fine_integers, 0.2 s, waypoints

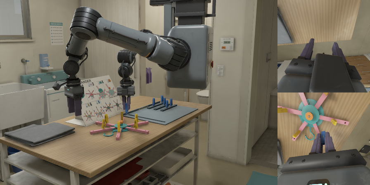R 374 -110 150, 0 -1 -100, -98 -18 1, 14. L 494 235 206, -1 0 -100, -85 53 0, 59. Base. Camera -199 1309 542, 32 -93 -20, -94 -33 -1
37399,-11046,15018,24063,-20075,1,1361,49446,23526,20616,15132,-27458,11,5949,0,0,0

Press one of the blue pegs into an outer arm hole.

37678,-5598,14719,24649,-19493,-1,0,49443,23534,20660,15129,-27459,29,5949,2,-1,0
